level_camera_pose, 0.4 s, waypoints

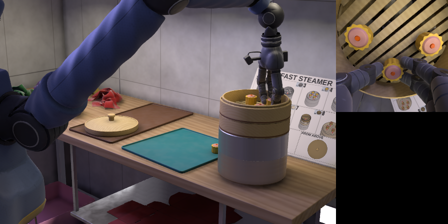R 325 391 1460, 9 99 7, -13 -6 99, 28, tips 0 -27 177, 15 23 178, -15 24 178. Base. Camera 1455, 0 28 96, 100 0 0
R581598615509599507487494599028t500500500i500500500m500500500 B500500500

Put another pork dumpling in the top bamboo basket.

R578592616510599508487493599036t500496500i500504500m500504500
